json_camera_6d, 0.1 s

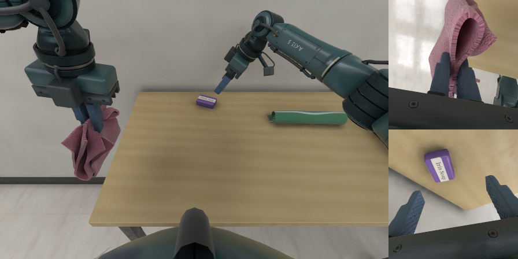R 97 -158 615, -43 50 75, -39 64 -66, 82. L -198 -9 350, -15 70 70, 99 12 8, 10. Base. Head 0 45. Camera 445, 0 -71 -70
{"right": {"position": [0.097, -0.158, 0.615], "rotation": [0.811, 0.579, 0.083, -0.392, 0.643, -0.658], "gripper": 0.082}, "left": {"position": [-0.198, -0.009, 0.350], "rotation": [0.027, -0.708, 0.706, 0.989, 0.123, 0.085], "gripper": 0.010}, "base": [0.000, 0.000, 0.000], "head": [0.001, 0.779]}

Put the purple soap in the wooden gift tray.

{"right": {"position": [0.097, -0.158, 0.614], "rotation": [0.811, 0.579, 0.083, -0.392, 0.643, -0.658], "gripper": 0.082}, "left": {"position": [-0.198, -0.009, 0.349], "rotation": [0.030, -0.708, 0.705, 0.989, 0.123, 0.082], "gripper": 0.005}, "base": [0.007, 0.004, 0.000], "head": [0.003, 0.779]}
